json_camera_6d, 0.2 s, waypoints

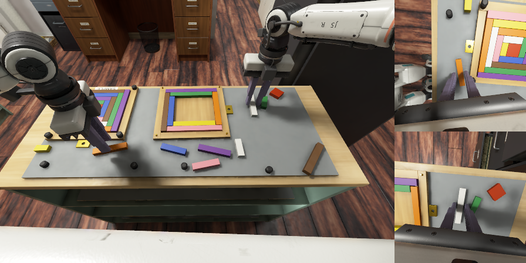R 200 -109 603, 0 57 82, 100 4 -3, 26. L -261 33 478, 0 57 82, -24 -79 56, 26. Base. Head 2 55. Camera 461, 0 -58 -82
{"right": {"position": [0.200, -0.109, 0.603], "rotation": [0.053, -0.818, 0.573, 0.999, 0.043, -0.030], "gripper": 0.026}, "left": {"position": [-0.261, 0.033, 0.478], "rotation": [-0.970, 0.200, -0.139, -0.244, -0.794, 0.557], "gripper": 0.026}, "base": [0.000, 0.000, 0.000], "head": [0.029, 0.958]}

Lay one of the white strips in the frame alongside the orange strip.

{"right": {"position": [0.200, -0.110, 0.603], "rotation": [0.053, -0.818, 0.573, 0.999, 0.044, -0.030], "gripper": 0.000}, "left": {"position": [-0.261, 0.033, 0.478], "rotation": [-0.970, 0.198, -0.139, -0.242, -0.795, 0.556], "gripper": 0.026}, "base": [0.000, 0.000, 0.000], "head": [0.030, 0.958]}
